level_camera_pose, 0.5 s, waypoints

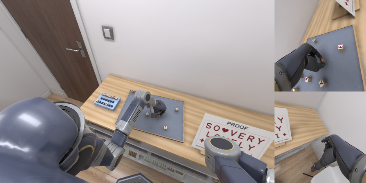R 536 444 -61, 0 100 0, 98 0 19, 72, tips 15 -12 123, 15 106 124, 6 44 75, -10 40 66, -22 39 60. L 141 658 399, 0 100 1, -96 0 -27, 5, tips 15 -32 125, 16 -60 126, 6 -44 70, -10 -40 62, -21 -39 56. Base. Head 32 47. Camera 701, 0 73 68, 100 0 0
R634611235500600500598500519072t500500500i500500500m500500500r500500500l500500500 L535665350500600501404500473005t500500500i500500500m500500500r500500500l500500500 B500500500 E500500

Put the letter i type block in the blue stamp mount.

Rl500501501 L516653355500600500410500457000t501491498i501509498m500500494r500499496l500499497
